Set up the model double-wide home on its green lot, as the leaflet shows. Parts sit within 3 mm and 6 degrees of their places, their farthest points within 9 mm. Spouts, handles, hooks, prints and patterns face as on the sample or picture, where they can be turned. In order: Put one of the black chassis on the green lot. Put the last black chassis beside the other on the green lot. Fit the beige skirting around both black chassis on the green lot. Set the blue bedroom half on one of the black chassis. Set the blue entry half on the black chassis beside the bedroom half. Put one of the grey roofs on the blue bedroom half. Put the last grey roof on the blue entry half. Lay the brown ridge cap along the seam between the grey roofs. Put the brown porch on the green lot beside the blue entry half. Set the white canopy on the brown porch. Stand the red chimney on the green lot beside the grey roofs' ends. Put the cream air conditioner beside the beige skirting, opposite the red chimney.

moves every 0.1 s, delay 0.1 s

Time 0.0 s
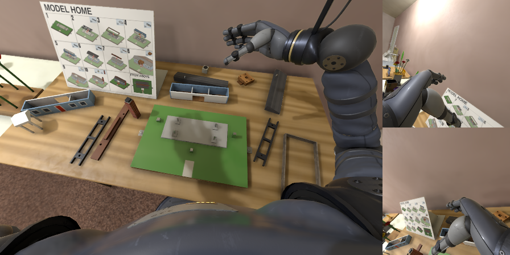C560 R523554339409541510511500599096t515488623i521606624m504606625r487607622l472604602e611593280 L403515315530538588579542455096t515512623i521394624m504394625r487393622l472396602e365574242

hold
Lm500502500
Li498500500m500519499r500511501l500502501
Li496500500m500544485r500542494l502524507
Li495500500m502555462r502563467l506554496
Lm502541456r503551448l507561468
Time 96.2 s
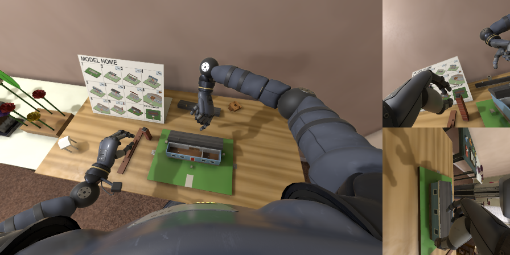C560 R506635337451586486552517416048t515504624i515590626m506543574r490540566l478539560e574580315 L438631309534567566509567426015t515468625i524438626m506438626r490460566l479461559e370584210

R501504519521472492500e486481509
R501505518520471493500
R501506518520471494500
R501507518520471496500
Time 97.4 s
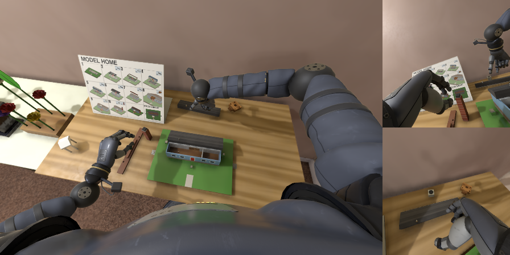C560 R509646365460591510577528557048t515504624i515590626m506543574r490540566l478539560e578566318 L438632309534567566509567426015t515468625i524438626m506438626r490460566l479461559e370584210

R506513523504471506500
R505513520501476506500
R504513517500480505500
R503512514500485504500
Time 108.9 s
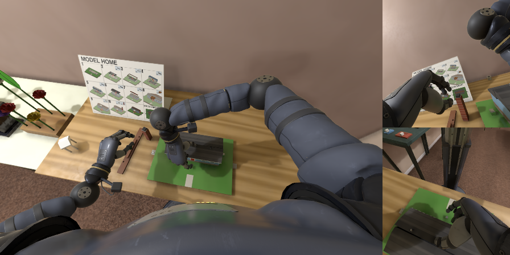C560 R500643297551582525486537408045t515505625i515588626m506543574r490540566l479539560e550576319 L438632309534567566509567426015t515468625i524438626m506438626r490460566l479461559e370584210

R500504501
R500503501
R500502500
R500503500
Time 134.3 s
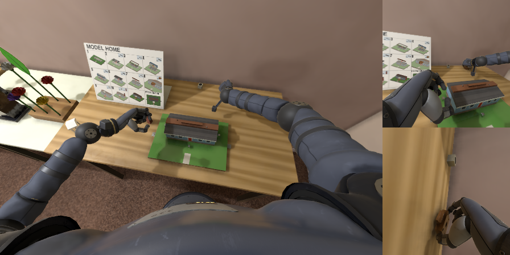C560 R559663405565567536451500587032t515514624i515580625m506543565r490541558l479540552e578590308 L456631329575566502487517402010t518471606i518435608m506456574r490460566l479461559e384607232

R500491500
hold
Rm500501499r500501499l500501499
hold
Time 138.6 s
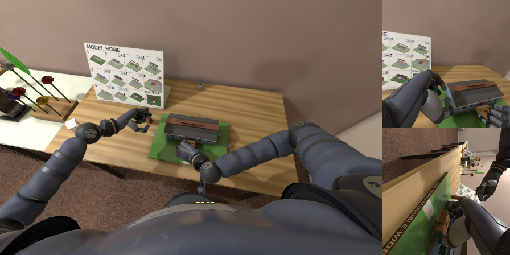C560 R496657313514567573402500518033t515514624i515580625m506545563r490543556l478542551e586600297 L456631329575566502487517402010t518471606i518435608m506456574r490460566l479461559e384607232

R501510502
R500510500
R500508499
R500505500
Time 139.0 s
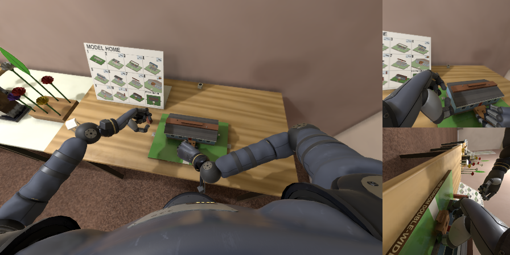C560 R496661314514567573402500519033t515514624i515580625m506545563r490543556l478542551e586601296 L456631329575566502487517402010t518471606i518435608m506456574r490460566l479461559e384607232

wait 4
Rt501508499i501492499
Rt501500500i500500501
Rt500498500i500502500
Rt500497500i500503500
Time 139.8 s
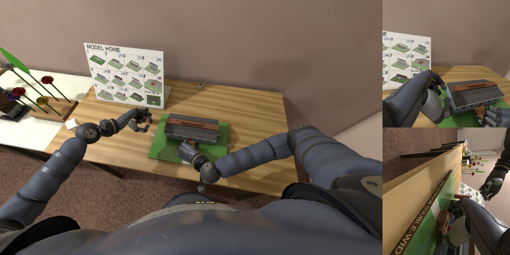C560 R496662314514567573402500519034t514513624i515581625m506545563r490543556l478542551e586602295 L456631329575566502487517402010t518471606i518435608m506456574r490460566l479461559e384607232

Rt500497500i500503500
Rt500495500i500504500m500499503r500499502l500499501
Rm500499507r500500504l501497503
Rm500498507r500499503l501498506
Rm500499507r500498506l501498505
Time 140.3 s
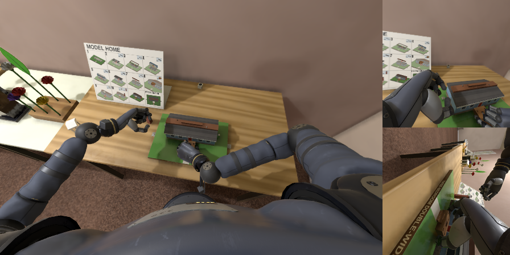C560 R496662314514567573402500519042t514508624i515586626m506544566r490542558l478541552e586602295 L456631329575566502487517402010t518471606i518435608m506456574r490460566l479461559e384607232

Rm500500505l500500502
Rr500500503l500500502
Rr500500502
Rm500500501r500500502
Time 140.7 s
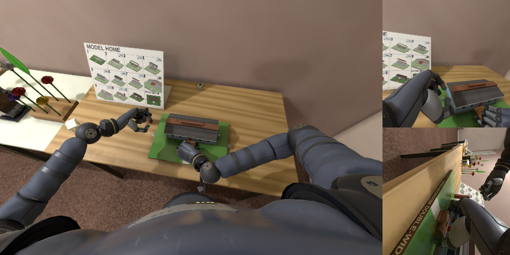C560 R496662314514567573402500519043t514507624i515586625m506543573r490541564l478539557e586602295 L456631329575566502487517402010t518471606i518435608m506456574r490460566l479461559e384607232

Rl500500502 Lt500501501i499499502
Rr500500502 Lt500507509i498491511
Rr500500501 Lt501518517i497476517
Rl501500501 Lt498533516i498467513
Lt499531508i500474505
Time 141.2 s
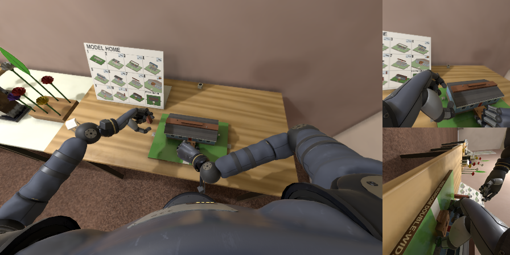C560 R496662314514567573402500519043t514507624i515586625m506543574r490540566l478539559e586602295 L456631329575566502487517402031t518483620i515417623m506456574r490460566l479461559e384607232

Lt498522500
Lt499510498i501495499
Lt498504499i500496499
Lt499502499
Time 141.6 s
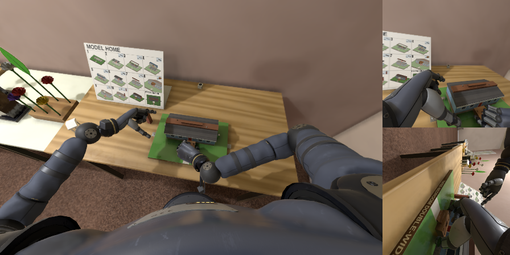C560 R496662314514567573402500519043t514507624i515586625m506543574r490540566l479539560e586602295 L456631329575566502487517402069t516511623i515397625m506456574r490460566l479461559e384607232

hold
hold
R500493500 L493500501500499503500t500488502i500508502
R500484499 L486500502500497506500t500483502i500511502
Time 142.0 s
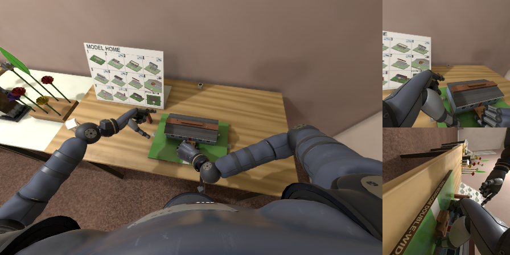C560 R496662314514567573402500519043t514507624i515586625m506543574r490540566l479539560e586602295 L455632329575566502487517402071t515512623i515395624m506456574r490460566l479461559e384607232

R501473498500499501500e505489507 L478500502500495510500i500512501
R502464497500499502500e509484509 L471501502499493513500t500499500i500502500
R507458501500498503500e516479507 L464501504498491517500t500495500i500507500m500500499r500500498l500500499
R512456509499497505500e526472505 L460502505497490520500t500498500i500504500m500501500r501500500l501500500
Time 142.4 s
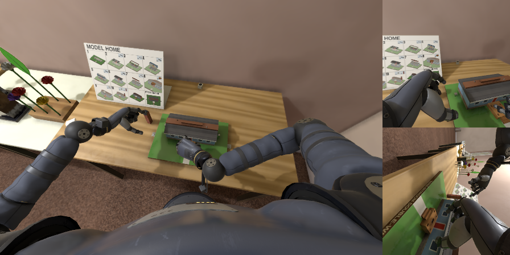C560 R497648314511567573402497517043t514507624i515586625m506543574r490540566l479539560e589597298 L444633331562578507493514401052t515498625i515406626m506456574r490460566l479461559e380602231

R515460521499497507500e530467502 L457502506496490522500
R516467532500497507500e532464499 L456502508495490522500t500499500i500501500r500500501l500500501
R516472539500497507500e531463496 L455503508494490522500t500493500i500507500m500500498r499500499l500500499
R516475542499496507500 L455504508494490522500t500499500i500502500m500499500r499500500l499500500
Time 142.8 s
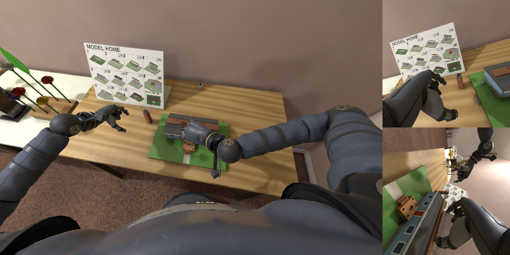C560 R503632324501568573402488513043t514507624i515586625m506543574r490540566l479539560e601583299 L423634334532594509505508400045t515494625i515411626m506457574r490460566l479461560e375597232

R517477542499496506500 L455504508494490522500t500494500i500507500m500500499r500500498l500500499
R517478541500496506500 L455504508494491522500t500504500i500497500m500500501r500500501l500500501
R516479540500497506500 L455505509494491522500
R514482537500497505500 L455505509493491522500r500500501
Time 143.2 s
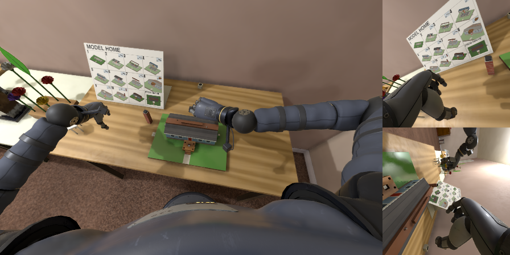C560 R510622343490568572403479507043t514507624i515586625m506543574r490540566l479539560e613569295 L401636337498600502518502402041t515492625i515415626m506457573r490460566l478461559e375595237

R510488528500498503500 L455505509493490522500
R506493518500499502500 L454505510493490522500
R503496509 L454506509493490522500
L455507508492490522500
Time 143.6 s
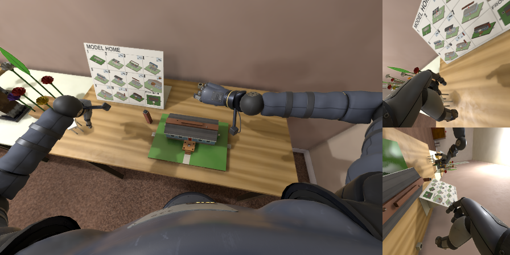C560 R514617353485568572404474505043t514507624i515586625m506543574r490540566l479539560e616564294 L380638341467594489533500405045t516495625i515412626m506457574r490460566l478461560e377595245

L456508508491490521500
L457509508491490519500
L462511506492491516500
L468512504493493513500
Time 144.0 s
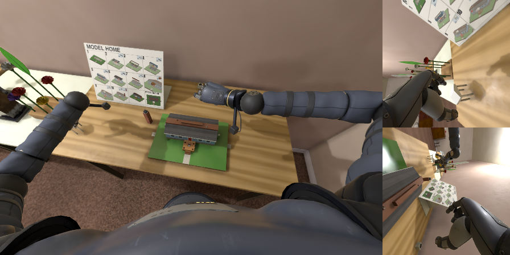C560 R514616354485568572404474505043t514507624i515586625m506543574r490540566l479539560e616563294 L359641344444577470547500412045t515495625i515412626m506457574r490460566l478461560e381596256

L477511502495496510500
L485508501496498506500
L493504500
L498502500500500501500
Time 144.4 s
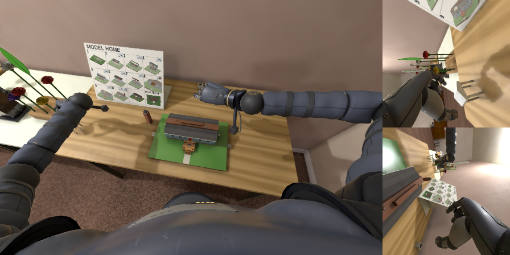C560 R514616354486568572404474505043t514507624i515586625m506543574r490540566l479539560e616563294 L350644344437567461553500415045t515495625i515412626m506457574r490460566l478461560e386597263

hold
hold
L501500500
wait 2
L500505499
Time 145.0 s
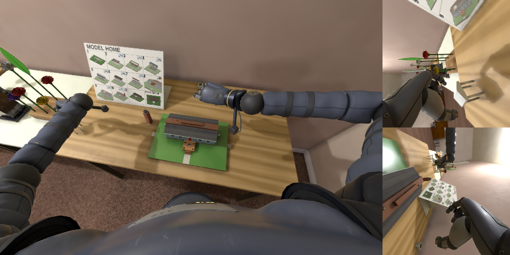C560 R514616354485568572404474505043t514507624i515586625m506543574r490540566l479539560e616563294 L349645344437567461553500415045t515495625i515412626m506457574r490460566l478461560e386597263

L501511499
L501515499500500499500
L501517499
L501514500
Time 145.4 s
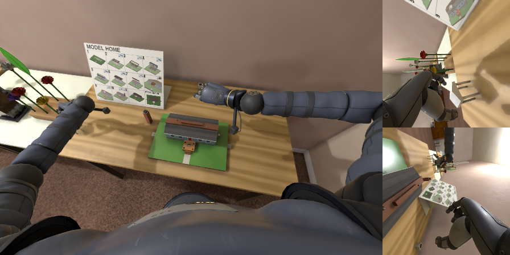C560 R514616354485568572404474505043t514507624i515586625m506543574r490540566l479539560e616563294 L350649344437567461553500415045t515495625i515412626m506457574r490460566l478461560e387598263

L501509500
L500504500
hold
hold
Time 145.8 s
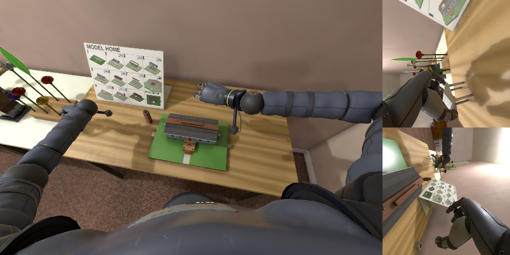C560 R514616354485568572404474505043t514507624i515586625m506543574r490540566l479539560e616563294 L350653344437567461553500415045t515495625i515412626m506457574r490460566l478461560e389600264

Lt500498500i500503500
Lt500497500i500504500
hold
Lt500497500i500504500
Li500504500
Lt500497500i500504500
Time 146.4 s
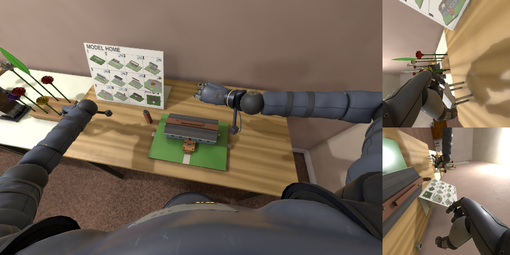C560 R514616354485568572404474505043t514507624i515586625m506543574r490540566l479539560e616563294 L350653344437567461553500415040t516492625i515417626m506457574r490460566l478461560e389600264

Li500504500
Lt500497500i500505500
Lt500497500i500505500
Lt500498500i500503500
Lt500492499i501508499m500500498r500499498l501500498
Lt500486499i501513498m500500497r500500497
Li501514498m500500497r500500497l501500497
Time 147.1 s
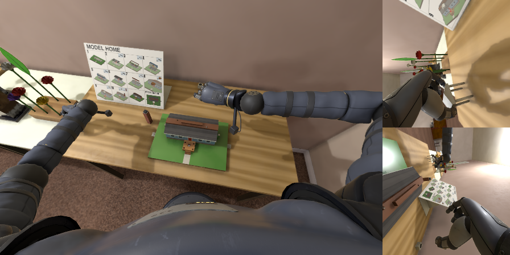C560 R514616354485568572404474505043t514507624i515586625m506543574r490540566l479539560e616563294 L350653344437567461553500415035t515489625i515422626m506457574r490460566l479461559e389600264

Lt501484498i501516497m500500497r500500497
Lm500500497r500500497l501500497
Lm500500497r500500497
Lm500500497r500500497l500500498
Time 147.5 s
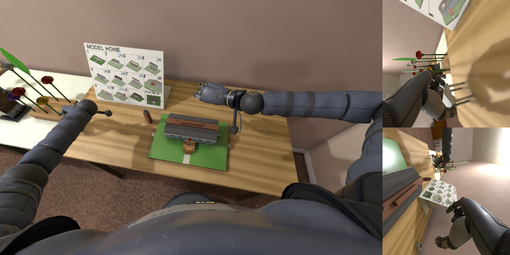C560 R514616354485568572404474505043t514507624i515586625m506543574r490540566l479539560e616563294 L350653344437567461553500415034t515489625i515423625m506457569r490460562l479461556e389600264

Lm500500497r500499497l500500498
hold
Lm500500497r500499498l500499498
hold
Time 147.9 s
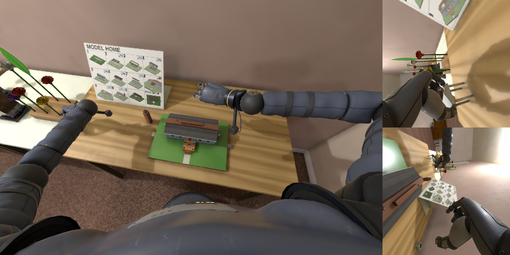C560 R514616354485568572404474505043t514507624i515586625m506543574r490540566l479539560e616563294 L350653344437567461553500415034t515489624i515423625m506457566r490459558l479461553e389600264

L499499500
Lt500484498m500499499r500499499l500499499
hold
L500500500
L500497500r499499499l500499499
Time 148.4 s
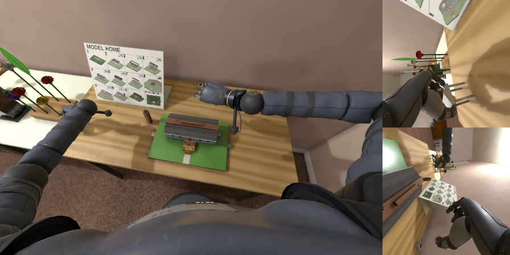C560 R514616354485568572404474505043t514507624i515586625m506543574r490540566l479539560e616563294 L350653344437567461553500415034t515489624i515423625m506456563r490458557l478459552e389600264

L501491500
L500487500
L500485500e493493500
L500488500
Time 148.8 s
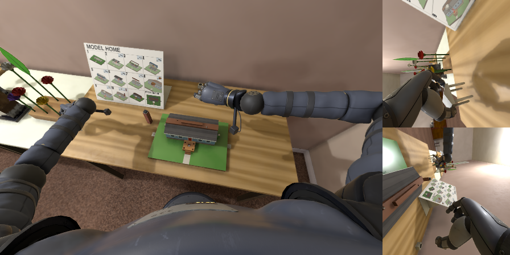C560 R514616354485568572404474505043t514507624i515586625m506543574r490540566l479539560e616563294 L350650344437567461553500415034t515489624i515423625m506456563r490458556l478458551e388599263

hold
hold
hold
L506498498500503500500
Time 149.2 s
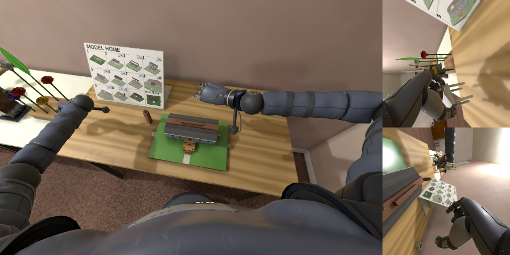C560 R514616354485568572404474505043t514507624i515586625m506543574r490540566l479539560e616563294 L350647344437567461553500415034t515489624i515423625m506456563r490458556l478458551e386597263

L514496496500507500500
L524496492500511500500
L533496489500515500500
L542495487500519500500
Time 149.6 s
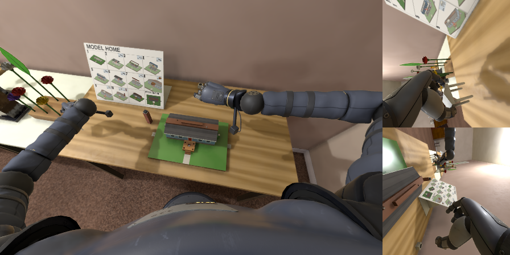C560 R514616354485568572404474505043t514507624i515586625m506543574r490540566l479539560e616563294 L358646342433567470541500409034t515489624i515423625m506456563r490458556l478458551e383597258

L548495485500521500500
L550496485500521500500
L550496485500521500500e491495483
L550496484499521500500
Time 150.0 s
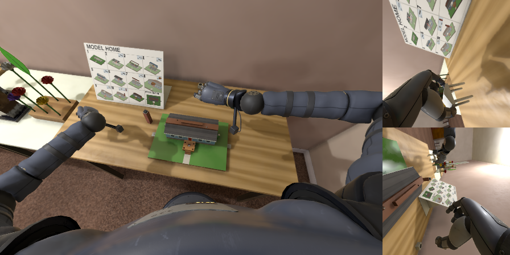C560 R514616354485568572404474505043t514507624i515586625m506543574r490540566l479539560e616563294 L378643336426567493510500401034t515489624i515423625m506456563r490458556l478458551e378597247

L550496484499521500500
L549496485500521499500
L548496485500521499500
L549496484500521500500
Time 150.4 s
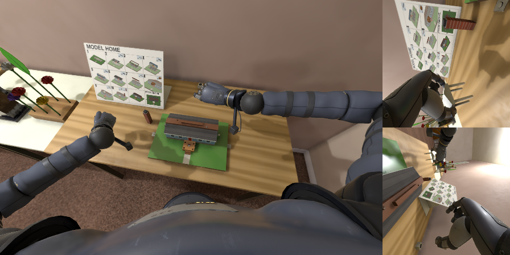C560 R514616354485568572404474505043t514507624i515586625m506543574r490540566l479539560e616563294 L400641330428567516478500402034t515489624i515423625m506456563r490458556l478458551e376595241

L549496485500522500500
L548497485500523500500e497497497
L547496485500523500500
L547496486500523499500
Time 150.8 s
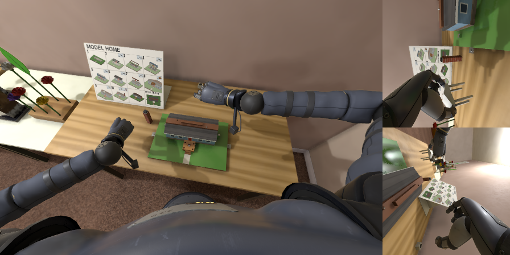C560 R514616354485568572404474505043t514507624i515586625m506543574r490540566l479539560e616563294 L423640324437567540446500416034t515489624i515423625m506456563r490458556l478458551e375595238

L548498486500524499500
L548498486500525500500
L547498487500525500500
L547498488500526499500
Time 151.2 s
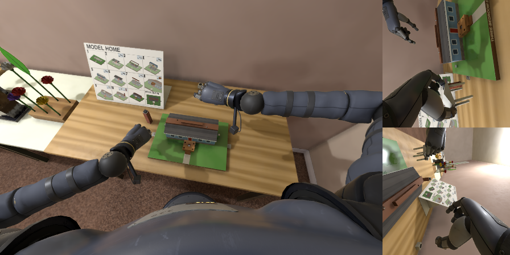C560 R514616354486568572404474505043t514507624i515586625m506543574r490540566l479539560e616563294 L445638319456567560419500441034t515489624i515423625m506456563r490458556l478458551e375596239

L548499490500526499500e503499516
L548500491500525500500
L547501493499525500500
L548502495499524499500
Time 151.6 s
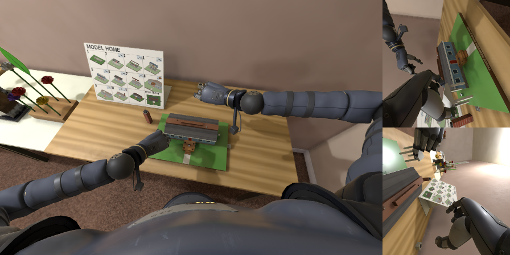C560 R514616354486568572404474505043t514507624i515586625m506543574r490540566l479539560e616563294 L467638314482567572403500476034t515489624i515423625m506456563r490458556l478458551e378597245

L547504497500523499500
L545506499500520500500
L540507501500516500500
L530507501499511500500
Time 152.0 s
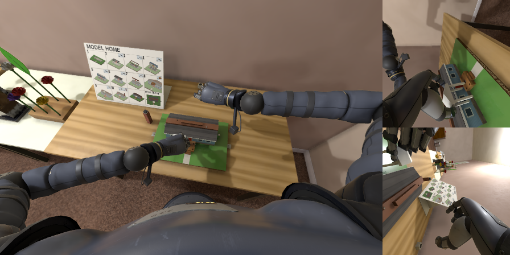C560 R514616354486568572404474505043t514507624i515586625m506543574r490540566l479539560e616563294 L489640313507567574400500509034t515489624i515423625m506456563r490458556l478458551e384599258

L519506501499507500500
L509503500
L502501500500501499500
L500500500
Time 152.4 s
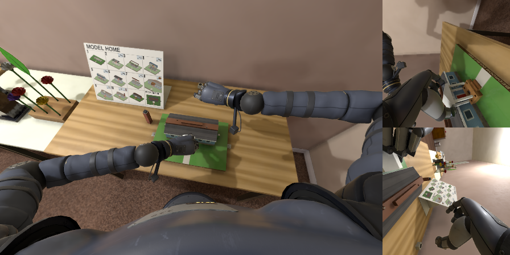C560 R513616354485568572404474505043t514507624i515586625m506543574r490540566l479539560e615563294 L496643313513567573402500518034t515489624i515423625m506456563r490458556l478458551e390599265

hold
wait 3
L500503502
L501506504
L501508503
